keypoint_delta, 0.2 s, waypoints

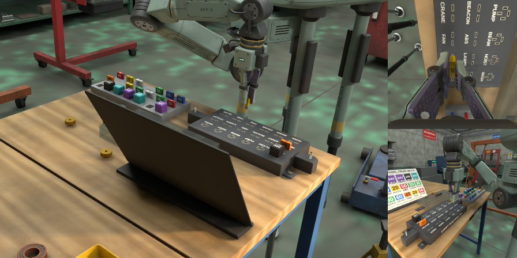R 172 512 1178, -1 100 1, -63 0 -78, 8. Base. Camera 1487, 3 47 88, 100 -5 0

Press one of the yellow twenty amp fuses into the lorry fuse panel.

R541500466495500493505500505 B500500500
